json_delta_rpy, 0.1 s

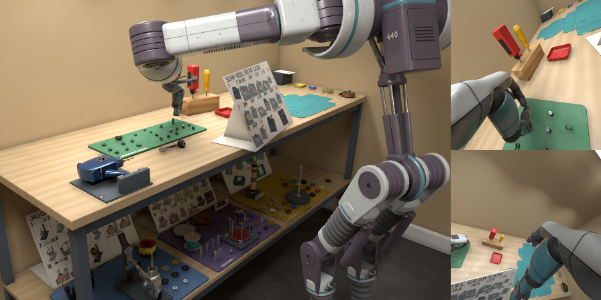R 598 67 566, 0 0 -100, 100 0 0, 119, tips 21 -14 152, 30 130 154, 6 130 155. L 720 399 53, 3 0 -100, -91 42 -3, 3, tips 24 -40 134, 27 -72 136, 8 -55 83. Base. Camera -923 989 584, 83 -42 -37, -44 -90 3

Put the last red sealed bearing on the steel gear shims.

{"left": {"position": {"x": -16.4, "y": 16.2, "z": 2.8}, "grip": 0.00}}
